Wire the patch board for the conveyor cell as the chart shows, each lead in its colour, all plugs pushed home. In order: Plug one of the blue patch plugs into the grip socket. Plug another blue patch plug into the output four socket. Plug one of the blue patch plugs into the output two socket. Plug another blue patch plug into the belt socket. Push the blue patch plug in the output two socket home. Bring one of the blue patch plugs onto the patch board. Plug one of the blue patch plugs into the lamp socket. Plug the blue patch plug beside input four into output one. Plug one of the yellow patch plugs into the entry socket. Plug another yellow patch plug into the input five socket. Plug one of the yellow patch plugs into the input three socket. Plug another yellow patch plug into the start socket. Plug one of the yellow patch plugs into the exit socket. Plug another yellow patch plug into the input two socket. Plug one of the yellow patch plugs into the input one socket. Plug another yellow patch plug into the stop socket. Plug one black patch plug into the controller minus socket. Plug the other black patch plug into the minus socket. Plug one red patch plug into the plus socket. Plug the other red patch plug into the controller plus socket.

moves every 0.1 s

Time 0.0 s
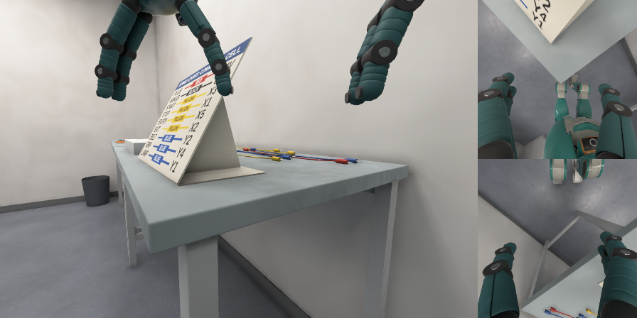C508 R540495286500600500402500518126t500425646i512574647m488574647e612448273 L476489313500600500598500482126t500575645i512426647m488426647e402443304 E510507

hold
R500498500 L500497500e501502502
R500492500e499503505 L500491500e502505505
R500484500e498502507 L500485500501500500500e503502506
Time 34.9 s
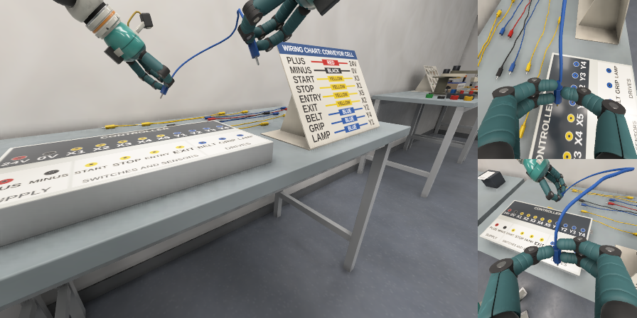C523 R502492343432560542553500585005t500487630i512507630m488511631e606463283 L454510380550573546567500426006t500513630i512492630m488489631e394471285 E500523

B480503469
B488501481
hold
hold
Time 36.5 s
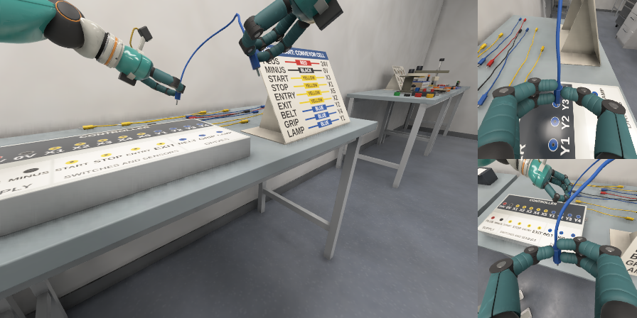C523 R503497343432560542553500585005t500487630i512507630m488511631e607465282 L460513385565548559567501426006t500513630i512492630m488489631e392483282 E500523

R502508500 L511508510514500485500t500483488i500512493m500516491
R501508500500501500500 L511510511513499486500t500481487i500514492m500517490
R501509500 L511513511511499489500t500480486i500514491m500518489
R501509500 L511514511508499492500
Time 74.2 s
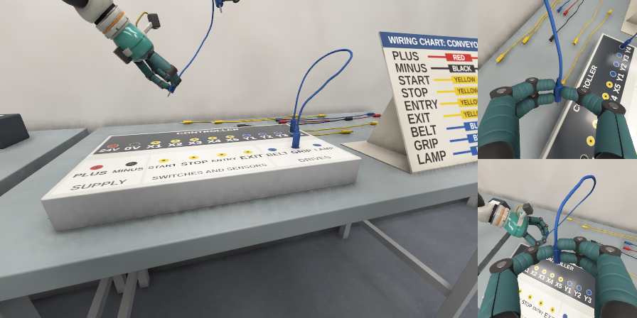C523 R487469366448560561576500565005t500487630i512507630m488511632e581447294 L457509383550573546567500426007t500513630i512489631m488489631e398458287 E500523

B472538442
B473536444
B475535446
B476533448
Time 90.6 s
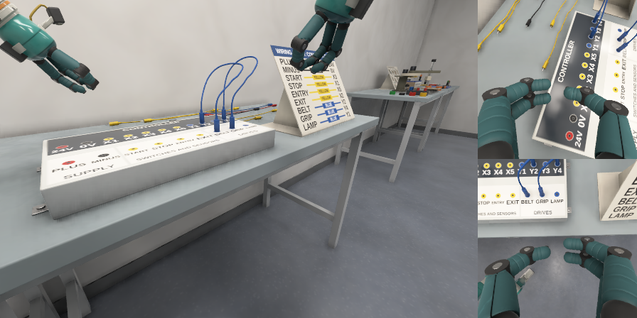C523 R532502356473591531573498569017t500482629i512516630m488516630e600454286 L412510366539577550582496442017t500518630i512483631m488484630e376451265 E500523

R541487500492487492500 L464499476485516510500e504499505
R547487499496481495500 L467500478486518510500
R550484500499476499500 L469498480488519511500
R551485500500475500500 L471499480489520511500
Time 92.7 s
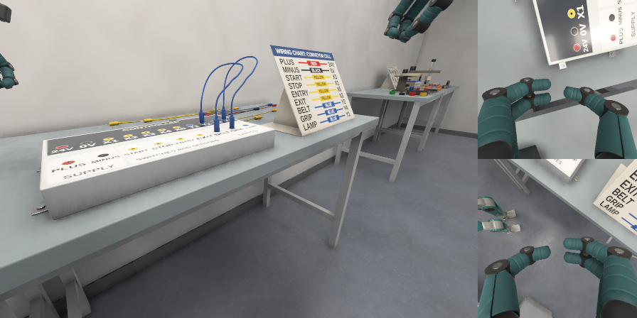C523 R572490355470595507518499598017t500482629i512516630m488516630e606452281 L385509347524597502543491410017t500518630i512483631m488484630e382451272 E500523

B504497501
B508494502
B513491502
B517489503
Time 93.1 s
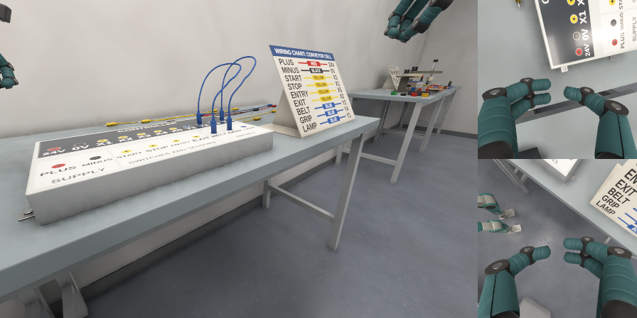C523 R572489355470595507518499598017t500482629i512516630m488516630e606452280 L385509347524597502543491410017t500518630i512483631m488484630e381451271 E500523

B521486504
R500500501 B525483504
Re500496498 B529480505
B533477506
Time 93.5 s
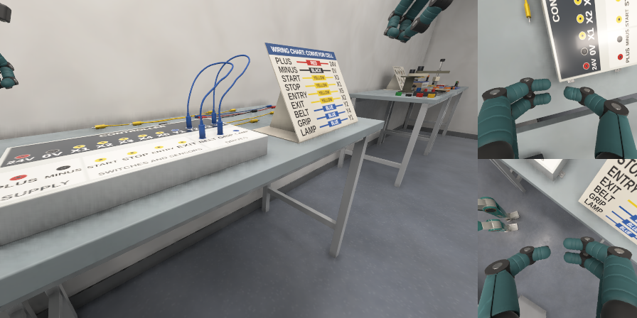C523 R572489355470595507518499598017t500482629i512516630m488516630e605452279 L385509347524597502543491410017t500518630i512483631m488484630e381451270 E500523

B537475506
B540473507
B542471508
B545469508
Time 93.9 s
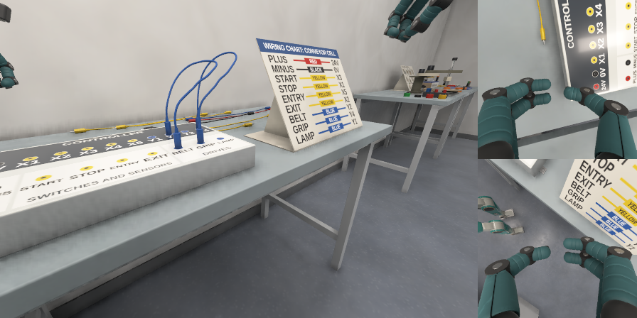C523 R572489355470595507518499598017t500482629i512516630m488516630e605451278 L385509347524597502543491410017t500518630i512483631m488484630e380451270 E500523

B547467508
B550466509
B552465509
B553464509
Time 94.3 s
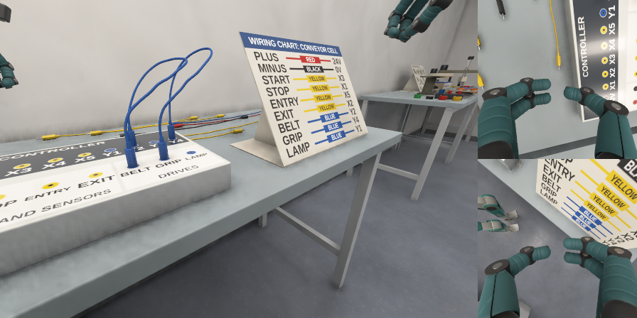C523 R572489355470595507518499598017t500482629i512516630m488516630e605451278 L385509347524597502543491410017t500518630i512483631m488484630e380451269 E500523

B554463509
B555462510
B556462510
B556462510
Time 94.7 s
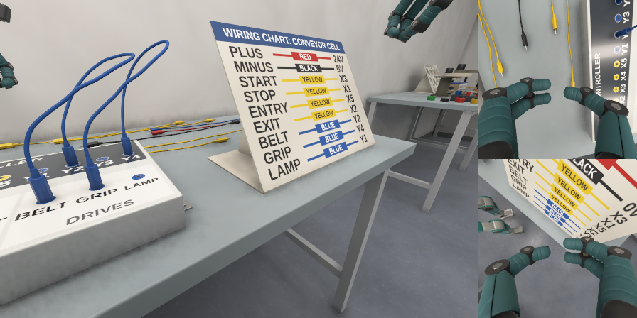C523 R572489355470595507518499598017t500482629i512516630m488516630e604451277 L385509347524597502543491410017t500518630i512483631m488484630e380451269 E500523

B556462510
B555462510
B555463509
B554464509
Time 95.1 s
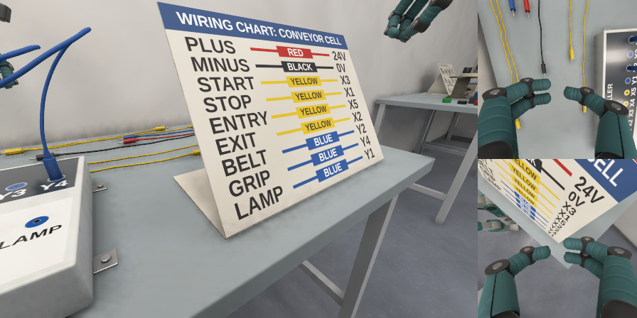C523 R572489355470595507518499598017t500482629i512516630m488516630e604451278 L385509347524597502543491410017t500518630i512483631m488484630e380451269 E500523

B552465509
B550466509
B548467509
B545469508
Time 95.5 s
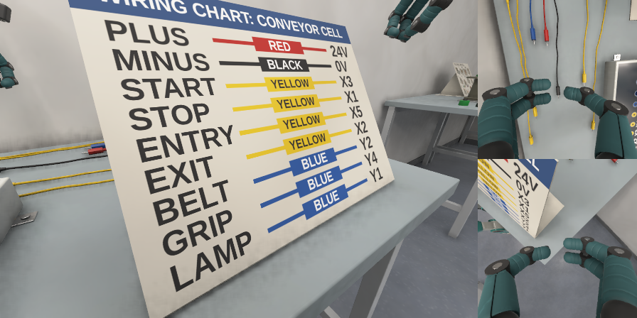C523 R572489355470595507518499598017t500482629i512516630m488516630e605451278 L385509347524597502543491410017t500518630i512483631m488484630e380451270 E500523

B542471507
B540473507
L499500499 B537475507
B533477506
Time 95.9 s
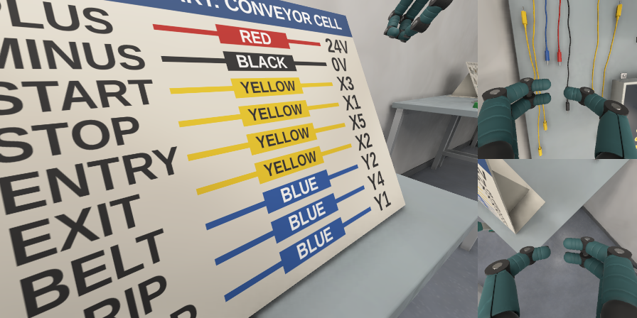C523 R572490355470595507518499598017t500482629i512516630m488516630e605451279 L385509347524597502543491410017t500518630i512483631m488484630e380451270 E500523

B529480505
B525482505
B522485504
B518488503
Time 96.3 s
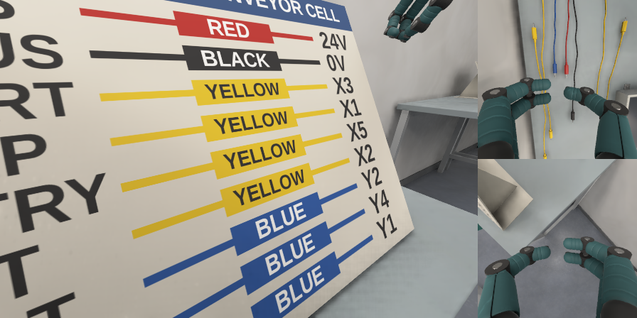C523 R572490355470595507518499598017t500482629i512516630m488516630e605451280 L385509347524597502543491410017t500518630i512483631m488484630e381451271 E500523

B513491502
B509494502
B505497501
hold
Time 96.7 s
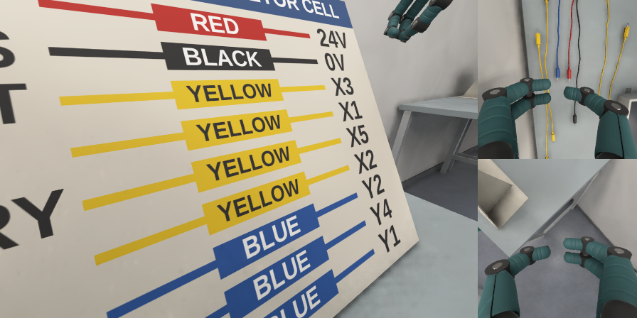C523 R572490355470595507518499598017t500482629i512516630m488516630e606451281 L385509347524597502543491410017t500518630i512483631m488484630e381451272 E500523

hold
hold
hold
hold
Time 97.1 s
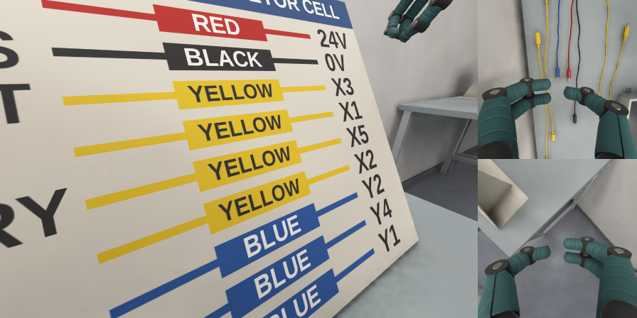C523 R572489355470595507518499598017t500482629i512516630m488516630e606451281 L385509347524597502543491410017t500518630i512483631m488484630e381451272 E500523

L505514501497500506500t500503499i500497500m500497500
L511530501494499512500
L516542502492498516500t500503500i500498500
L517546503491498518500
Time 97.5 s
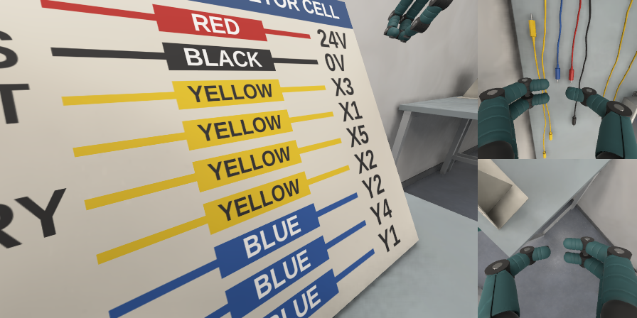C523 R572489355470595507518499598017t500482629i512516630m488516630e606451281 L390523348506600492546491412022t500520629i512481631m488481631e385454276 E500523

L516548502490499517500e529518526
L513545502492499514500e530520526
L508536502495499509500
L504526500497499505500
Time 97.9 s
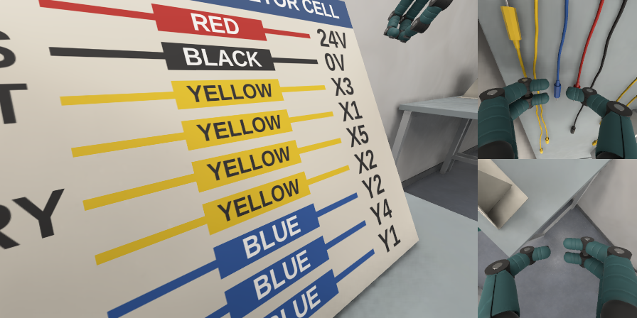C523 R572490355470595507518499598017t500482629i512516630m488516630e606451281 L394541348488598481549490414023t500521630i512481631m488481631e397462287 E500523

L501514499
hold
hold
hold
L494504496
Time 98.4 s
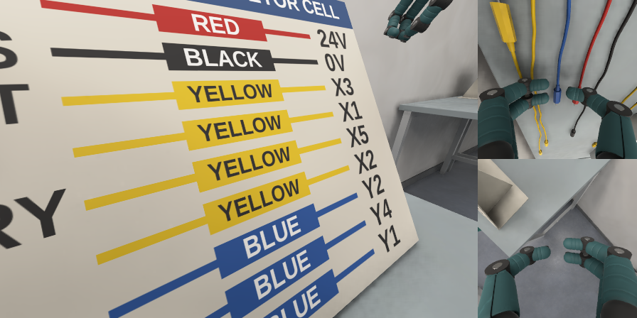C523 R572489355470595507518499598017t500482629i512516630m488516630e606451281 L394543348487597481550490414023t500521630i512481631m488481631e398465288 E500523

L489508492500501500500
L488510491
L492509494
L495505497
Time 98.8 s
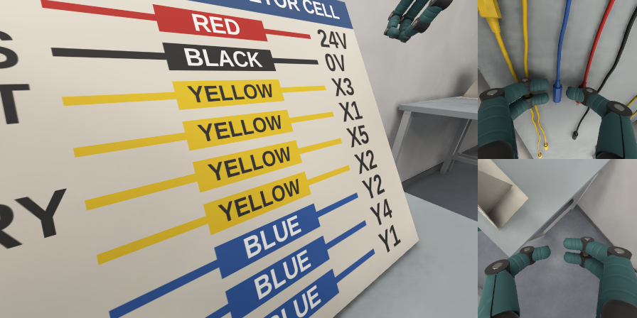C523 R572489355470595507518499598017t500482629i512516630m488516630e606451281 L390547345487597481549490413023t500521630i512481630m488481631e395465286 E500523

hold
hold
Li500499501
Rt500498500i500503500m500503500 L500502499t500494500i500503501m500504500
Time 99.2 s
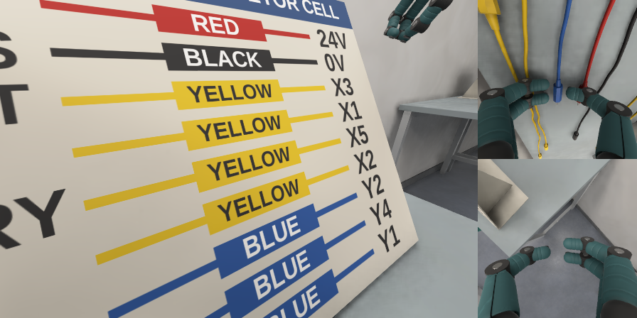C523 R572490355470595507518499598017t500482629i512516630m488516630e606451281 L389547345487597481549490413022t500521629i512481630m488481631e394465285 E500523

L502500501i500504501m500505500
L504499502i500505500m500505500
L504499502t500497500i500505500m500505500
Lt500498500i500505500m500505500
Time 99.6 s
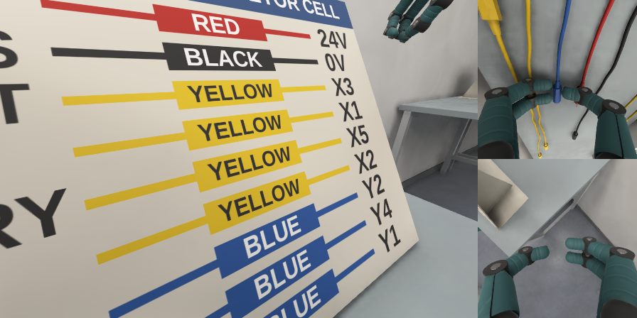C523 R572490355470595507518499598022t500480629i512519630m488519630e606451281 L390547345487597481549490413012t500515629i512486631m488486631e395465286 E500523

Lt500497500i500505500m500505500
Lt500497500i500505500m500505500
Lt500501500i500505500m500501500
Li500505500m500500499
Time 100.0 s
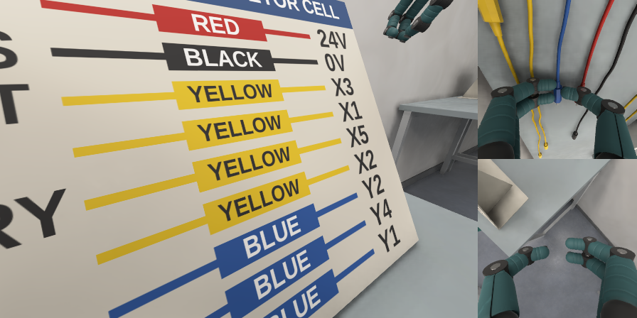C523 R572489355470595507518499598022t500480629i512519630m488519630e606451281 L391546345487597481549490413007t500514630i512491631m488489632e395465286 E500523

L500501500i500503500
Lt500495498i500502498m500504498
hold
L500499500t500494497i500502498
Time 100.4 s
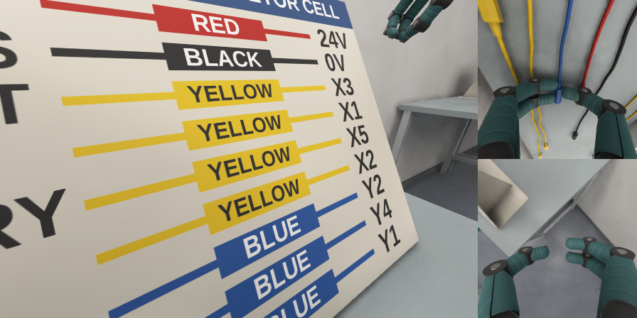C523 R572489355470595507518499598022t500480629i512519630m488519630e606451281 L391546345487597481549490413006t500514630i512492631m488489631e395465286 E500523

L500494501t500494497i500503498m500505498
L500487501i500504498m500506497
L504479502501497499500t500493496
L509475503503494497500i500505497m500507496
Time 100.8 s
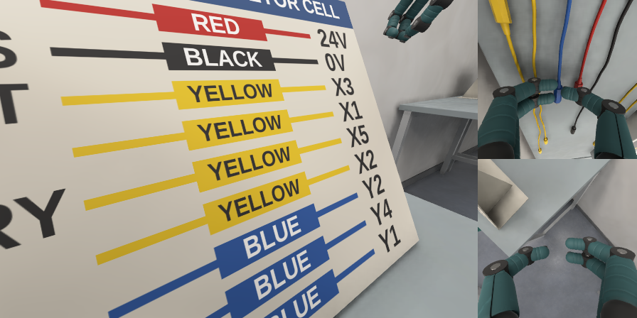C523 R572489355470595507518499598022t500480629i512519630m488519630e606451281 L391541346488597481551490414006t500514630i512492631m488489631e395463285 E500523

L518471506505489494500e496481495
L526467509507485492500t500492496i500506497m500508496
L531464511510483491500
L533464512511483490500t500491494i500506496m500509495
